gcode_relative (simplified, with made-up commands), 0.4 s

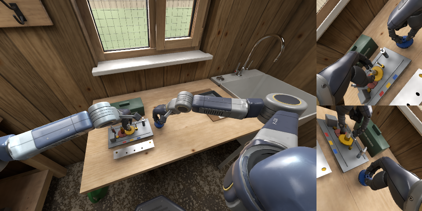R 485 -156 38, 0 1 -100, 85 52 1, 8, tips 15 35 124, 24 58 125, 5 57 124, -10 43 56, -22 42 51. L 490 15 70, 0 0 -100, -94 34 0, 24, tips 15 -27 124, 24 -66 126, 6 -67 126, -10 -40 67, -22 -39 60. Base. Head -18 43. Camera 112 -26 543, 69 -23 -69, -31 -95 0

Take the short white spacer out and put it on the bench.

T1 G91 G1 X0.0 Y0.0 Z0.0 A0.0 B0.0 C0.0 S0.0
T2 G91 G1 X0.1 Y0.2 Z-6.3 A0.0 B0.0 C0.0 S7.7
T2 M100 (thumb) 0.1 -8.6 0.0
T2 M100 (index) 0.1 11.7 0.0
T2 M100 (middle) 0.0 9.7 0.1
